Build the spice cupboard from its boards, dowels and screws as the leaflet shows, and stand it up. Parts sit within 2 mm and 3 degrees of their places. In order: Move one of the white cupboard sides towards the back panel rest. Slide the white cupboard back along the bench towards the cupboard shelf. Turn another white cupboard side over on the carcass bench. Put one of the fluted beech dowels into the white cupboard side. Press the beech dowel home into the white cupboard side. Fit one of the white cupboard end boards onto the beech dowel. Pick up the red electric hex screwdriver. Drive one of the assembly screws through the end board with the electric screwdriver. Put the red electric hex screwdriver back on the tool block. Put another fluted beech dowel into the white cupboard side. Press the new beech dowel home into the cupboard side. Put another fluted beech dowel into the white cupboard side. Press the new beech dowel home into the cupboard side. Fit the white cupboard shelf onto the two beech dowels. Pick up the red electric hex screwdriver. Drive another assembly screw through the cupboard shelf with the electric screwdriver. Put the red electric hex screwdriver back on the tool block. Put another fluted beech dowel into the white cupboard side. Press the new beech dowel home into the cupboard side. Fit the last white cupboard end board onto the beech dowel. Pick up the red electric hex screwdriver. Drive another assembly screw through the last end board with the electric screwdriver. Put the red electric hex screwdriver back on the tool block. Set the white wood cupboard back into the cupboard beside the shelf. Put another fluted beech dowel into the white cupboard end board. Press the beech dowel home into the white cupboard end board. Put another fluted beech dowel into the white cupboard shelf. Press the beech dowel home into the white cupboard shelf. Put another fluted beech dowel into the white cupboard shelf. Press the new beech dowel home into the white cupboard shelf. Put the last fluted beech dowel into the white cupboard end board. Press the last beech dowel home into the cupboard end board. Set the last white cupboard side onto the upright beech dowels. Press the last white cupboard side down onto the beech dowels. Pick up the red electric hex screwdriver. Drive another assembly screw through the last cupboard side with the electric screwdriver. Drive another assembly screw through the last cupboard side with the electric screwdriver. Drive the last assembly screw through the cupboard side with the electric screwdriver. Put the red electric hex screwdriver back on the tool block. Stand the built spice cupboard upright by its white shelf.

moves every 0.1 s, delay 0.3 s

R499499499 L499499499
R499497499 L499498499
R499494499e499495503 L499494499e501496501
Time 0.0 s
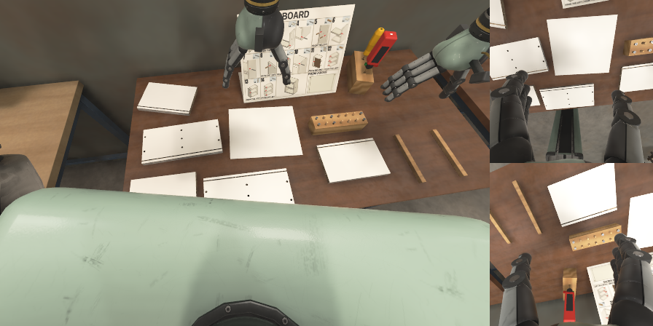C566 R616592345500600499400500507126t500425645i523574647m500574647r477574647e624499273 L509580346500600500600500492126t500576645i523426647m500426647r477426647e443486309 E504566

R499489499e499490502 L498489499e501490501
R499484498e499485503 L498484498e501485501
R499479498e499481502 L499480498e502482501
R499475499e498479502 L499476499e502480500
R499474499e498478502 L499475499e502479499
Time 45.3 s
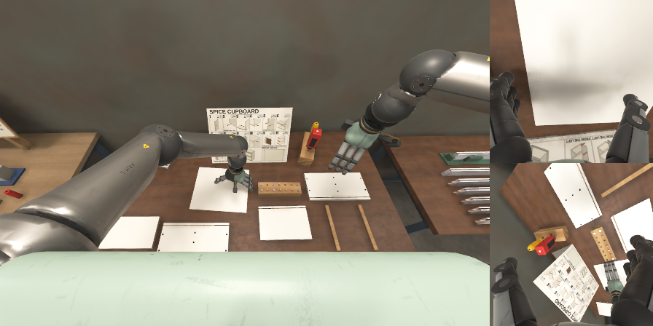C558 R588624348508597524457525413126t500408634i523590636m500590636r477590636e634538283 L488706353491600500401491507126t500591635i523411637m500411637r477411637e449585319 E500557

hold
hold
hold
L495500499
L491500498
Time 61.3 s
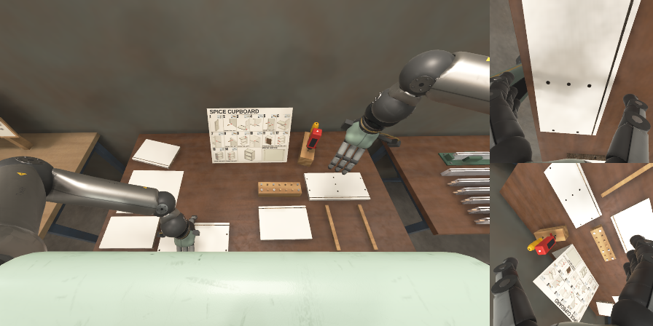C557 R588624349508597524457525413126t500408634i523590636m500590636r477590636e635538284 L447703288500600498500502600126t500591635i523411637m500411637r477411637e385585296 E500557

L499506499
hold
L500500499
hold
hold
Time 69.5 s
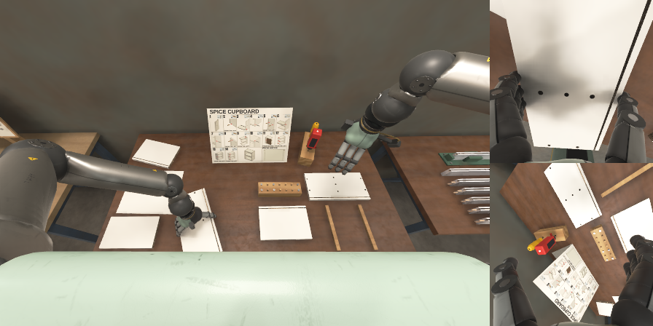C558 R588624348508597524457525413126t500408634i523590636m500590636r477590636e635538284 L448701306499600500595501530126t500582641i523420643m500420643r477420642e391580304 E500557

L501510511501524500500e505509499
L500512505501514500500
L500512501
L499512499500500500500
L499511499500500500500
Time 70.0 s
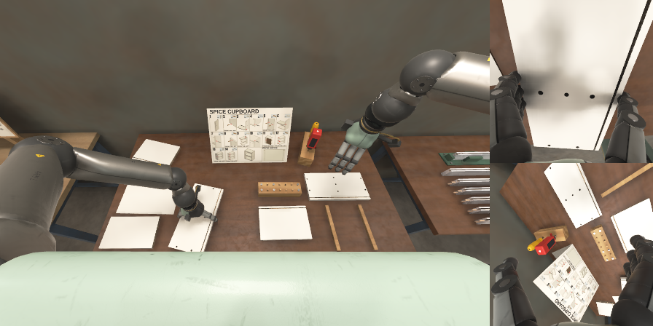C558 R588624348508597524457525413126t500408634i523590636m500590636r477590636e635538283 L449704314499600501596501474126t500582641i523420643m500420643r477420642e394581306 E500557

L499506499
Lt500451510i500530509
hold
hold
L500503499500501500500t500476509i500515506m500514506r500512505
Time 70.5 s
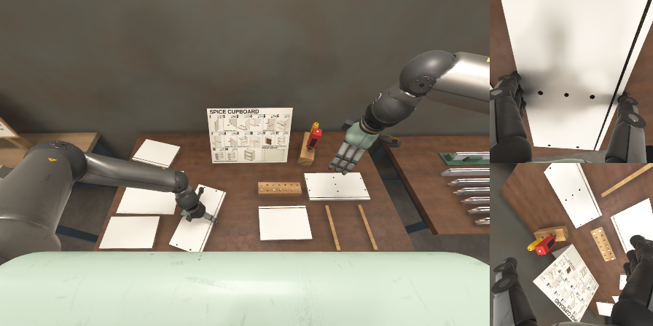C557 R588624348508597524457525413126t500408634i523590636m500590636r477590636e635538284 L449710315499600501595501470126t500582641i523420643m500420643r477420642e397584306 E500557

Lt500499500i500501500m500500501r500500501
Lt500501500i500500499m500499500r500499500
Lt500501500i500500499r500500499
Lt500500499i500501500m500501499r500500499
Lt500499500i500499500m500500499
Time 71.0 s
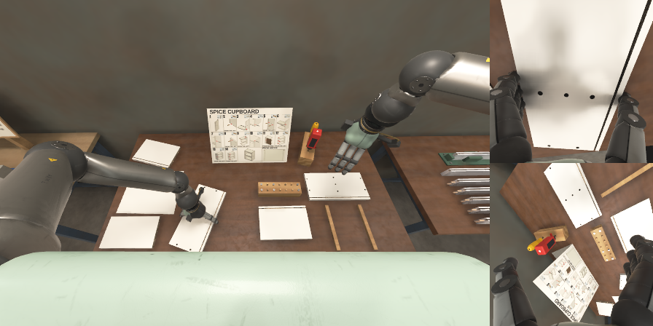C557 R588624349508597524457525413126t500408634i523590636m500590636r477590636e635538284 L449710315499600501595501469126t500584640i523418642m500417642r477417642e397584306 E500557

Lt500503497i500496497m500496496r500496496
Lt500508494i500491494m500491493r500490493
Lt500510492i500491493m500489492r500489492
Lt500506496i500494496m500494496r500493496
Lt500502499i500499499m500499499r500498499
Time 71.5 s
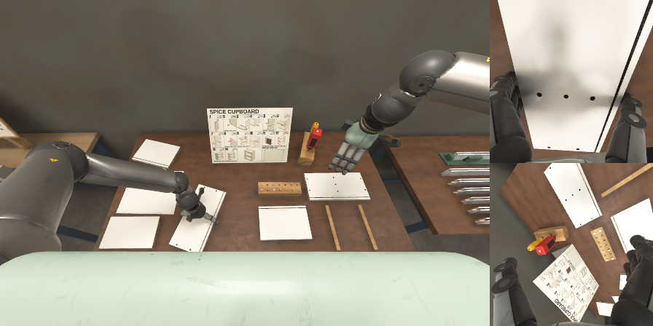C558 R588624348508597524457525413126t500408634i523590636m500590636r477590636e635538284 L449710315499600501595501469126t500586638i523415640m500415640r477415639e397584306 E500557

Lt500499501i500502502m500502502r500501501
Lr500503502
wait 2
Rt500501501m500499501r500501500
Rt500505504i500504499m500495504r500504498
Rt500511507i500507497m500489507r500507497
Rt500514509i500508496m500486509r500507496
Rt500513508i500508494m500488508r500509495
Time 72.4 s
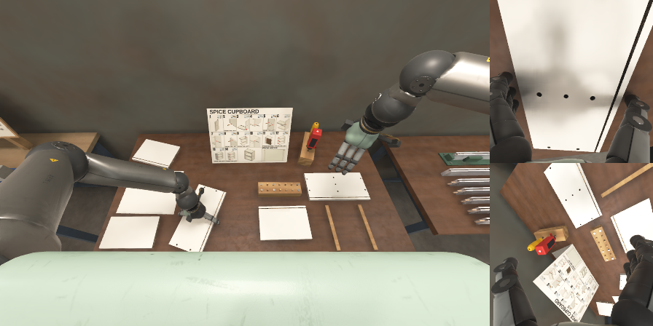C558 R588624348508597524457525413126t500408634i523590636m500590636r477590636e635538284 L449710315499600501595501469126t500592634i523410637m500410636r477410636e397584306 E500557

Ri500506496m500492505
Ri500503498
Ri500501499
hold
R498501498500502500500t500504500m500496500 L499494499
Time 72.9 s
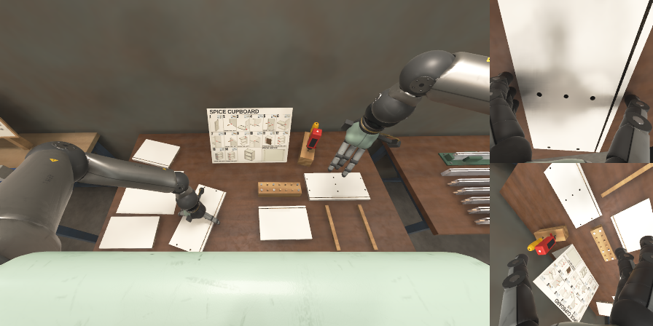C558 R588624348508597524457525413126t500422644i523601630m500576646r477602630e635538284 L449710315499600501595501469126t500592634i523410637m500410636r477410636e397584306 E500557

R494504498500505501500t500507500m500493500 L499484499
R490508498500508502500t500510500m500490500 L498472501500497500500
R487512498499511503500t500511500m500490500 L496462503501492500500
R484516498499514504500t500510499m500489499e490501516 L492459507502485500500
R481519497499516505500t500508499m500489499 L487461511502476500500
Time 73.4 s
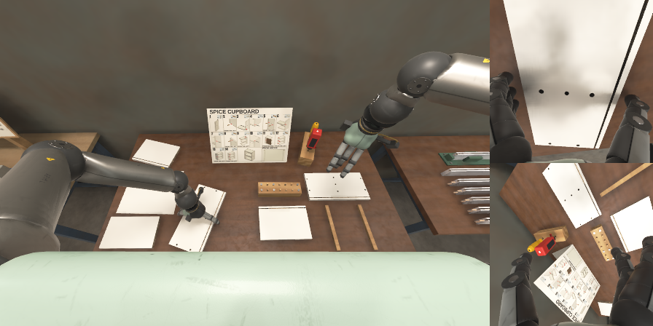C558 R587625348508597524454524415125t500428645i523602629m500570647r477603629e634538285 L449707314499600501595501469126t500592634i523410637m500410636r477410636e396583306 E500557

R479520497499518505500t500506499m500490499 L483464514503470500500
R478521497499519505500t500506500m500490500 L482465515504468500500
R478521497499519504500t500506500m500489500 L483466514504469499500
R479522497499519504500t500508500m500488500 L483465514504468499500
R479521497499519505500t500509500m500488500 L484465515503468499500e487482492
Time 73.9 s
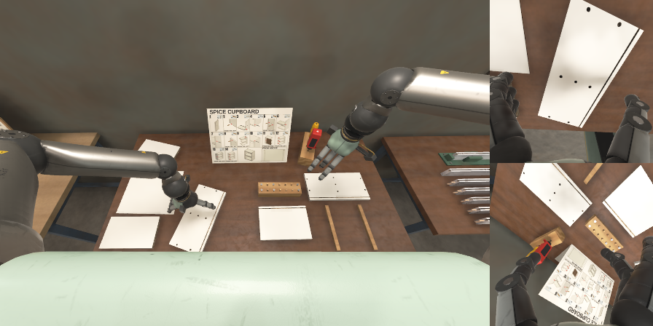C558 R578635347507598520430519431095t500441645i523602629m500554646r477603629e629540293 L444687320498600505600502504126t500592634i523410637m500410636r477410636e385571302 E500557

R479521497499519505500t500509500m500488500 L484465515504468498500e489480492
R479521497499519504500t500509500m500488500 L484465515504469498500
R479521497499519504500t500509500m500488500 L484465515504469498500
R479521497498519504500t500509500m500488500 L483466514504469497500
R480521497498519503500t500509500m500488500 L483465515505469497500
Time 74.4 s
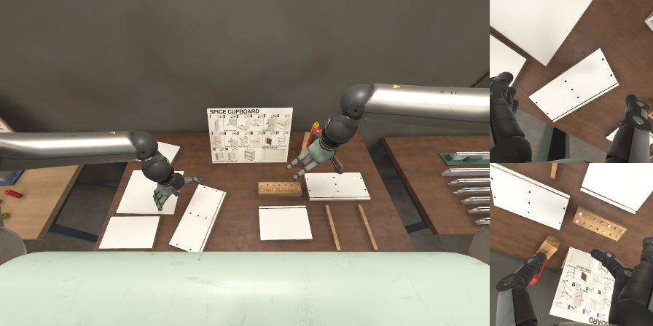C558 R567647346505599515409511460069t500450645i523602629m500537646r477603629e622546302 L434668328497599511580496560126t500592634i523410637m500410636r477410636e376561296 E500557

R480521496499519503500t500510500m500496500e481513514 L483465515505469497500
R479521496499520503500t500511500m500496500 L484465515505468496500
R479521497498519503500t500512500m500497500 L484465514505469496500
R480521497498519503500t500512500 L484465514505469496500
R480521497499519503500t500506500m500499500e490511506 L484466514505470495500e499466496
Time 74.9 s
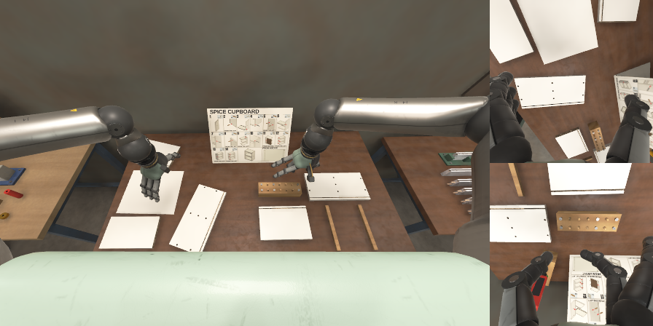C558 R555659345504599510400505495041t500462645i523602629m500521646r477603629e612554310 L425649337495598517532486594126t500592634i523410637m500410636r477410636e370553289 E500557

R481521497499519503500t500511497i500499501m500483494r500497502e482519508 L485467514505471495500e499463497
R480522497498519502500t500502499i500501500m500499500r500500499 L487469513505474496500e500476496
R480522497498520502500t500504500m500502501r500501499 L491479507503481497500e500487497
R479520498498519502500t500510498i500498502m500492497r500500501 L494487504502489498500e501490499
R481520497498518502500t500502501i500499500m500504501r500501500
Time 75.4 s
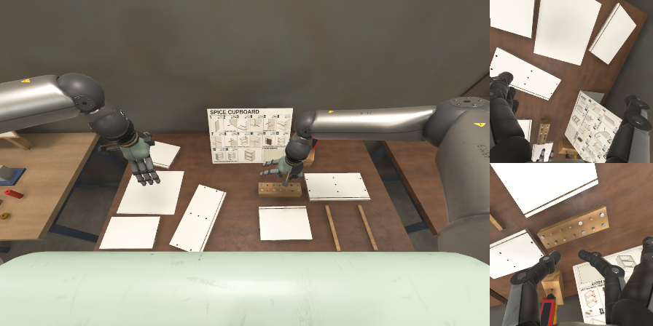C558 R544671344502600506405500532023t500475645i523602629m500516646r477602630e603564315 L416630345493597522475477594126t500592634i523410637m500410636r477410636e368541284 E500557

R484517497499516501500
R488514497499513501500 L502499499
R491510498499509501500
R494507498499507501500i500500501 L502499499500500500500
R496504498i500501500
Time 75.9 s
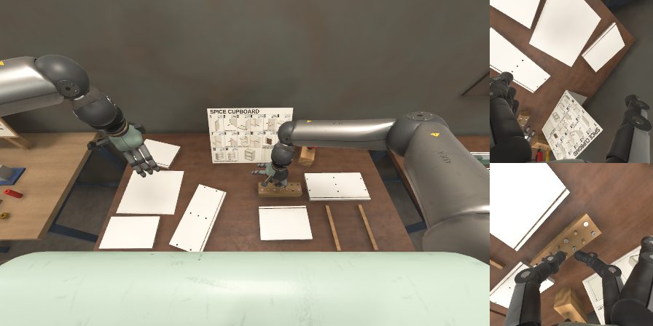C558 R533682343501600501422500563015t500482644i523601630m500514645r477603629e593574318 L413624348492597524456475586126t500592634i523410637m500410636r477410636e368537282 E500557

R499501499500501500500
hold
R501499499
hold
hold
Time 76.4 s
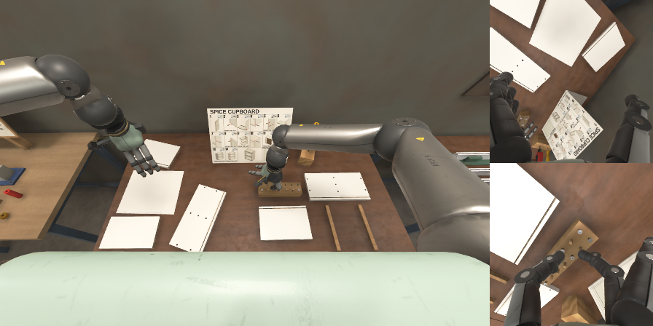C558 R529686342500600500430501571020t500480645i523603629m500518646r477603629e589578318 L413624348492597524456475586126t500592634i523410637m500410636r477410636e368537282 E500557

hold
R502499499 L502498498
R503499499
L502498499
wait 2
R500508499
R499515499
